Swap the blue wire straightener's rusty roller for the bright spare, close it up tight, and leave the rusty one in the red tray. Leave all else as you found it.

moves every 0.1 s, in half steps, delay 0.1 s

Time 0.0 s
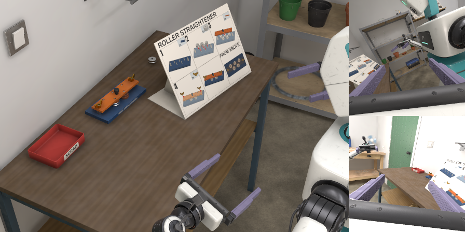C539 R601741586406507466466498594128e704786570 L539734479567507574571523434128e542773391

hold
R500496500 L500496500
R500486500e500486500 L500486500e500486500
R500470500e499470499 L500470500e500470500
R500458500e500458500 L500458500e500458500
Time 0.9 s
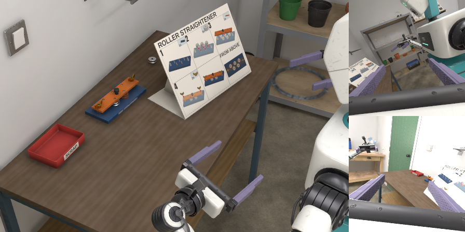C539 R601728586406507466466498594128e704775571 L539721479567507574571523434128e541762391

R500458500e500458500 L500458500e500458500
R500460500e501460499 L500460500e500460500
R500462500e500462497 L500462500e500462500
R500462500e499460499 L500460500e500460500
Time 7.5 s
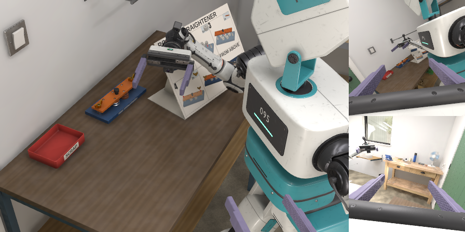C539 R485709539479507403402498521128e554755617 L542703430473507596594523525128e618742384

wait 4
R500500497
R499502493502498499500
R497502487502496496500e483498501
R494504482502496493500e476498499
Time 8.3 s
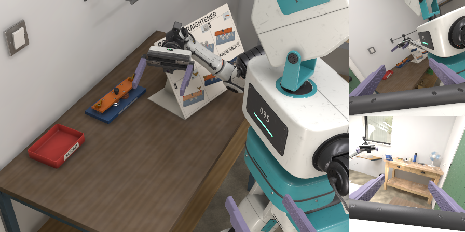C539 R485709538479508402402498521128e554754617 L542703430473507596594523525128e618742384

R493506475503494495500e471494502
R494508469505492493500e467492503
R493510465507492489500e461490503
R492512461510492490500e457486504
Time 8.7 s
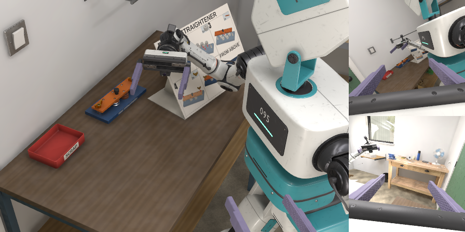C539 R484710533484511402401502516128e547753618 L542703430473507596594523525128e618742384

R491516459511492488500e454482503
R489520457513494487500e453478504
R489524457516496488500e451474506
R489528457518496488500e448468505
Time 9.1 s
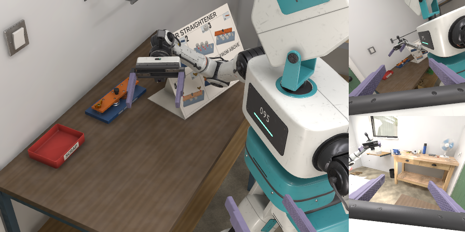C539 R482714524492520402401511510128e537749618 L542703430473507596594523525128e618742384

R487532462523498487500e449460507
R482538468526502487500e452456507
R480544475528506488500e458452508
R475548484528510488500
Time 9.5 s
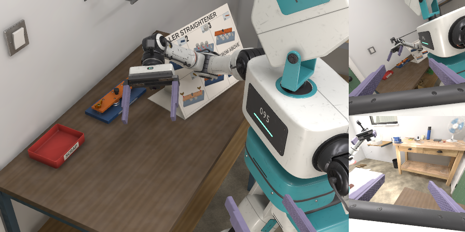C539 R479721515496537407402519511128e526741620 L542703430473507596594523525128e618742384

R469552496530514489500
R463556509531518488500e473440514
R458556521533522490500e477432516
R452556536532526492500e487436516
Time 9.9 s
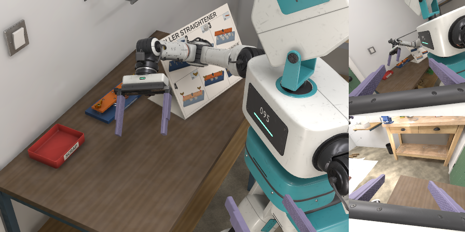C539 R472733514492557418406524525128e518729622 L542703430473507596594523525128e618742384

R449554551531530494500e498442517
R447550565528534493500e505440519
R444546580526536494500e509438518
R442542592526538497500e519448521
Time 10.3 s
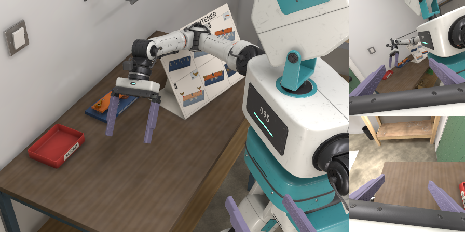C539 R461744525480575437416521550128e517715625 L542703430473507596594523525128e618742384

R447538601523540497500e525454521
R453534608520542497500e526458520
R460528614519544498500e532464518
R467524616517542499500e535468518
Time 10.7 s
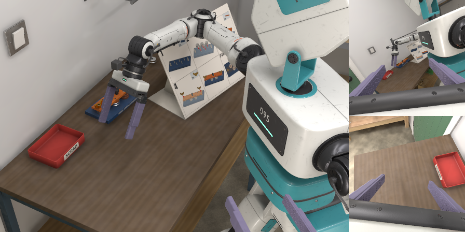C539 R450753546467585459436512576128e522705630 L542703430473507596594523525128e618742384

R474524615513540500500e536472517
R481522612510540500500e538482516 Le499502498
R489518606508538501500e536490517
R494516602507536499500e536492513
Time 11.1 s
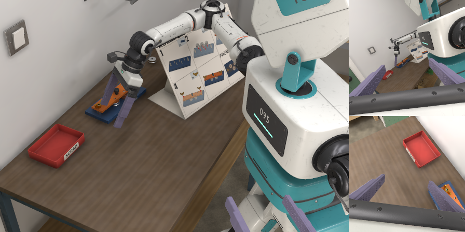C539 R444758571458588479462504593128e530699633 L542703430473507596594523525128e618743384

R502522593506534498500e531494511
R505520580504530499500e531500511
R507516571503526500500e529502508
R507516561502522499500e523504507
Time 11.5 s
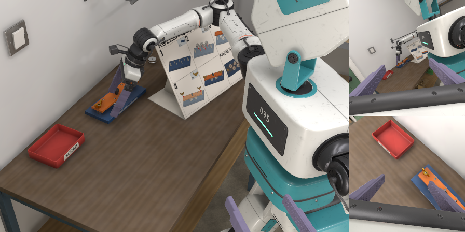C539 R444762591455589493487501599128e538698636 L542703430473507596594523525128e618742384

R509514549502518499500e519504505
R507510538503514500500e515502503
R508510527500510500500e512502503
R505506516500506500500
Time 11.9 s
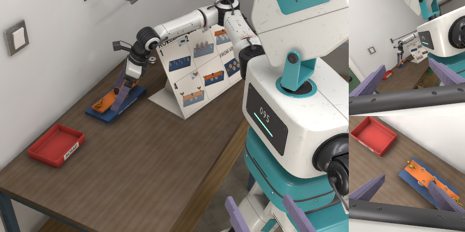C539 R446765603454589501501500600128e543698637 L542703430473507596594523525128e618742384

R501502507
hold
R500500500
hold
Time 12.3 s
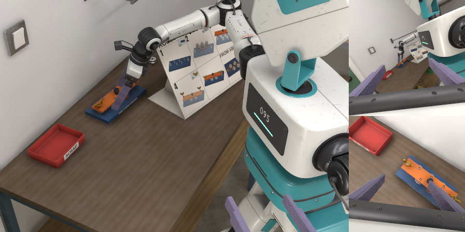C539 R446766605454589502504500600128e544698637 L542703430473507596594523525128e618742384

R500500500500500500488
R494500499502492499500
R485502497503476495466
R475506497507460492500
R466508499510446490460
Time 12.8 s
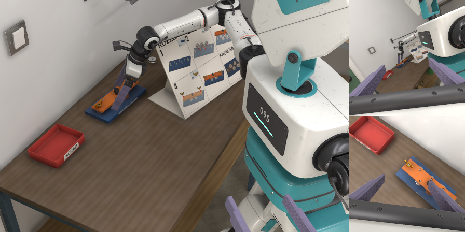C539 R445766605456590499496499600128e542699637 L542703430473507596594523525128e618742384

R463508499511438488460
R462508500511432488460
R462510500511430488474
R460510501513430487482
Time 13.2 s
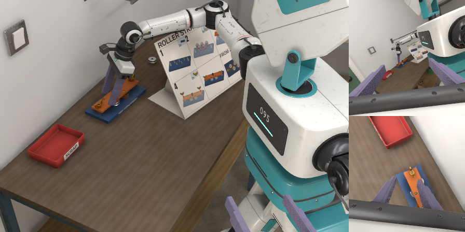C539 R437768604467594488452494588051e531700634 L542703430473507596594523525128e618742384

R467512500513440484500
R476516501516456482500
R486520501519476479500
R493524501523492477495
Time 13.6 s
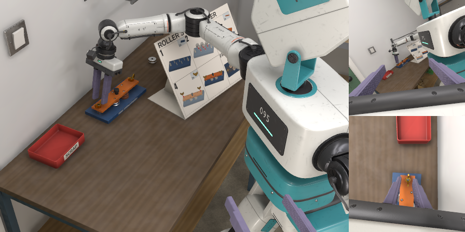C539 R430771605485598486419496558033e515704625 L542703430473507596594523525128e618742384

R498524501521498481500
R498524501513500487500
R500518503508502494500
R501510502503500498472
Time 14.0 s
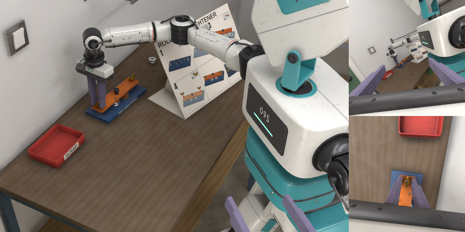C539 R429776605499600498416500555028e504706617 L542703429473507596594523525128e618742384

hold
hold
R500502500500472500500
R500500500500428500500
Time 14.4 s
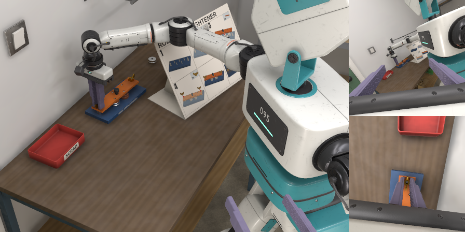C539 R429777605500600500416500555016e503706616 L542703430473507596594523525128e618742384

R500500500500400500500
R500500500500394500530
R500500500500420500500
R500500500500464500500
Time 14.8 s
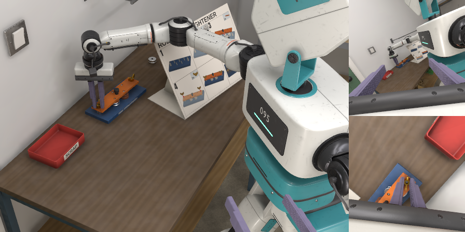C539 R429777605500600500400500492016e503706616 L542703430473507596594523525128e618742384

R500502500500492500500
hold
R500500500
hold
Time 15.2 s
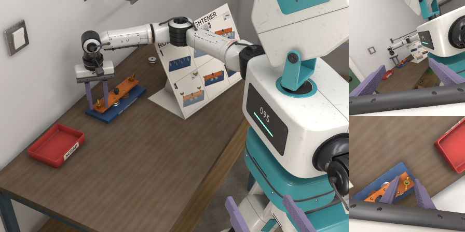C539 R429777605500600500403500476046e503706616 L542703430473507596594523525128e618742384

hold
R500498500
R498488501
R500478500
R511484491e507488509
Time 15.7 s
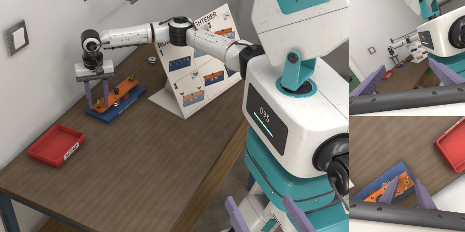C539 R429775605500600500403500477046e503706616 L542703430473507596594523525128e618742384

R525494483
R542500472498510501500
R554500468498522501500
R549500491499526498500
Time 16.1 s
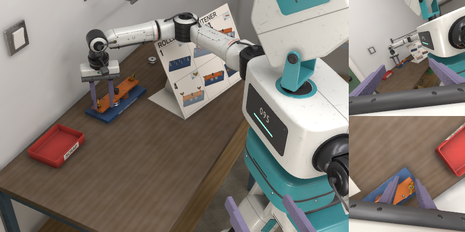C539 R436774600499600500402499482047e507704620 L542703430473507596594523525128e618742384

R538500519500526497500
R514500540499526498500
R492500547499526498500
R470500549500528500500
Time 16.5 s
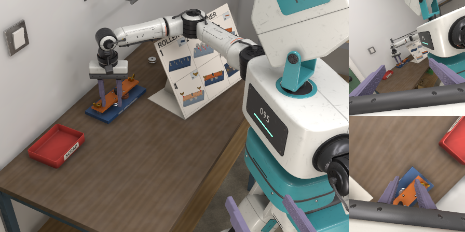C539 R441774604500600499400500501046e514704625 L542703429473507596594523525128e618742384

R455500540502528499500
R453500509501526502500
R456500476501526502500
R473498450501526502500
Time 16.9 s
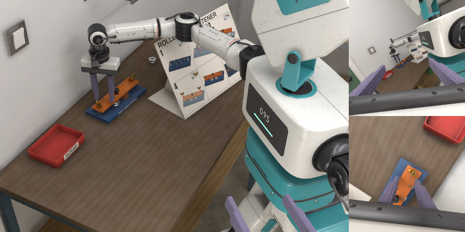C539 R433774610500600499402501522046e508704621 L542703430473507596594523525128e618742384

R492498435501526502500
R512498432501524502500
R527500440500524500500
R538500470498526501500
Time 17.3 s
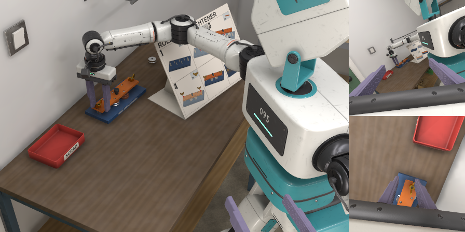C539 R432773597500600501409500540047e504705617 L542703430473507596594523525128e618742384

R541500503500526500500
R529498533499526498500
R514500550499526498500
R498500558499528498500
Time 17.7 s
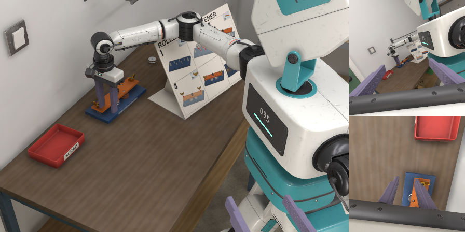C539 R439773598500600500418500557046e510704622 L542703429473507596594523525128e618742384

R482500555499528498500
R463500527500526500500
R450500499501526502500e455498466
R451500464501526502500
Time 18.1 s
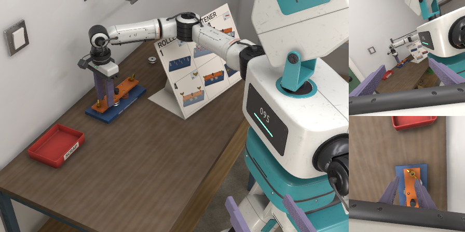C539 R433773606501600499433501575046e506704619 L542703430473507596594523525128e618742384

R461498444501526502500
R479498435501526502500
R497498438500526500500
R518498458498524501500
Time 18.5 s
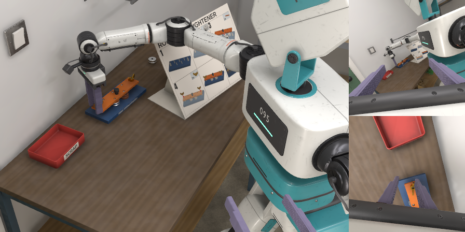C539 R428773596500600500448500585047e501705614 L542703430473507596594523525128e618742384

R539500485500524500500
R543500519500526500500
R538500541500526500500
R524500553499526498500
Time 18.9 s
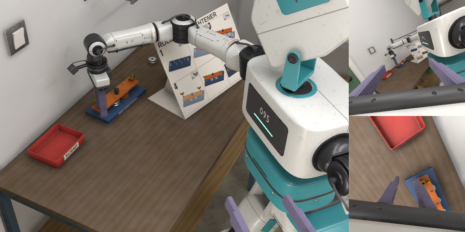C539 R434773594499600500465500594046e505705618 L542703429473507596594523525128e618742384

R505500552499528498500
R478502540502528499500
R452500523503528500500
R439500490501526502500
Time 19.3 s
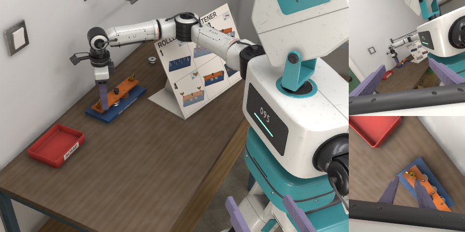C539 R434773604500600500485500599046e508704620 L542703430473507596594523525128e618742384

R440500469501526504500
R452498456501526504500
R471498451501524504500
R502498455502524506500
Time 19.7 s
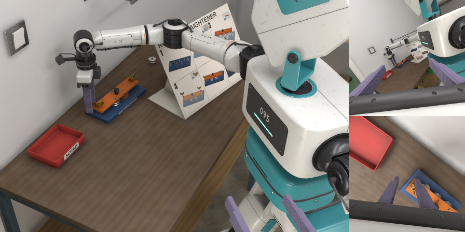C539 R422773598498600500505500600047e498705611 L542703430473507596594523525128e618742384

R529500469501526507500
R550500499501526507500
R556500517499526506500
R543500532498526504500
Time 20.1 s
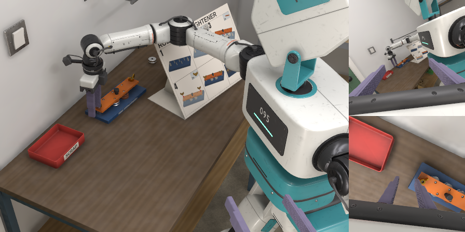C539 R429773593493600502524499597046e503705616 L542703430473507596594523525128e618742384

R525500544498526504500
R496500547498528504500
R464498541498528504500
R439498523498526504500e464500470
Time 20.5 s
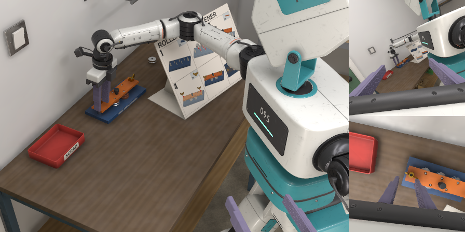C539 R431773602489599503543502590046e511704623 L542703430473507596594523525128e618742384

R430498502498524504500e450500456
R439498482498524504500e455498456
R458498470498526504500
R486498460498526504500
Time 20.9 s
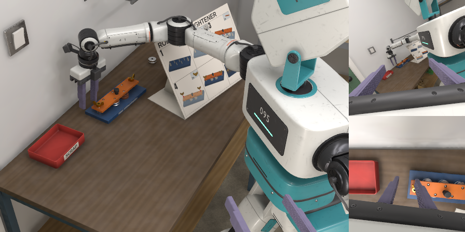C539 R419772602488599503560505580047e502705615 L542703430473507596594523525128e618742384

R516498459498526504500
R543498474497526502500
R557498485496526501500
R551500510497526500500
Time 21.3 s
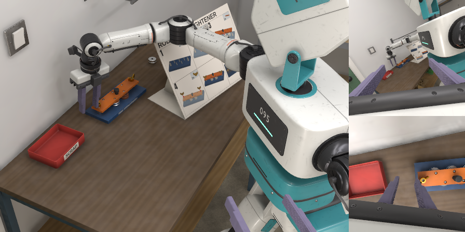C539 R423772595486599504574508566046e502704616 L542703430473507596594523525128e618742384

R536500530496526498500
R512500547495526497500
R484500554496526498500
R459500551497526500500
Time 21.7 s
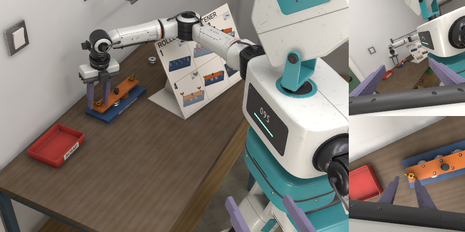C539 R429772602488599503586509550046e509704621 L542703429473507596594523525128e618742384

R450500537497524500496
R494502505496514488500
R542506479494504477500
R542504482496500482500
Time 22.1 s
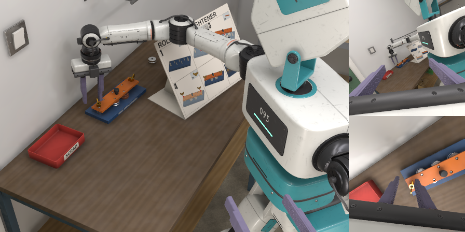C539 R425772606495600501593504537042e503705616 L542703430473507596594523525128e618742384

hold
hold
R500500500
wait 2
R502512499500498500486
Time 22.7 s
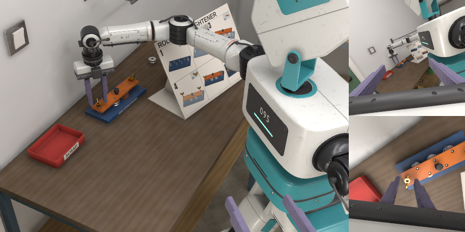C539 R429773605500600500593500537042e503705616 L542703430473507596594523525128e618742384

R502520499500496500500
R502516499500496500500
R500506500
hold
